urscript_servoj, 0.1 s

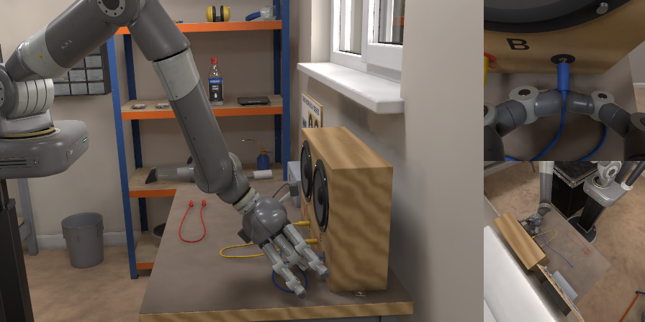R joints 35 56 18 112 12 -33 68, 686 -188 41, 67 -13 -73, -9 -99 9, 0, tips 0 -13 157, 30 108 169, 0 9 159, -30 108 169. Torso joints 834. Camera 500 -1142 537, 5 96 -26, 100 -6 -3
servoj([0.6055, 0.9749, 0.3083, 1.9634, 0.2111, -0.5780, 1.1860])
rq_move(255)
set_thumb([0.000, -0.013, 0.157])
set_index([0.030, 0.108, 0.169])
set_middle([0.000, 0.009, 0.159])
set_ring([-0.030, 0.108, 0.169])
set_torso([0.834])

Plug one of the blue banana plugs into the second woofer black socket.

servoj([0.5961, 0.9791, 0.3062, 1.9432, 0.2172, -0.5695, 1.1826])
rq_move(254)
set_thumb([0.000, 0.000, 0.149])
set_index([0.030, 0.101, 0.174])
set_middle([0.000, -0.013, 0.145])
set_ring([-0.030, 0.101, 0.174])
